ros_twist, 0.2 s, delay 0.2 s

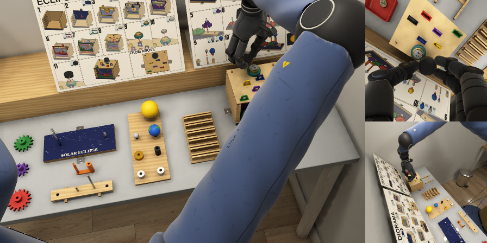R 918 -119 186, -1 0 -100, -92 39 1, 31, tips 0 -26 176, 15 26 178, -15 28 178. Base. Camera 52 -385 1096, 50 30 -81, 44 -90 -6

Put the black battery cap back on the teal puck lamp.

twist: {linear: {x: 0.008, y: -0.013, z: -0.039}, angular: {x: 0.03, y: 0.03, z: 0.04}}
gripper: {position: 0.016}
thumb: {thumb_x: 0.000, thumb_y: 0.000, thumb_z: 0.000}
index: {index_x: 0.000, index_y: 0.000, index_z: 0.000}
middle: {middle_x: 0.000, middle_y: 0.000, middle_z: 0.000}
cmd_vel: {linear: {x: 0.000, y: 0.000}, angular: {z: 0.00}}
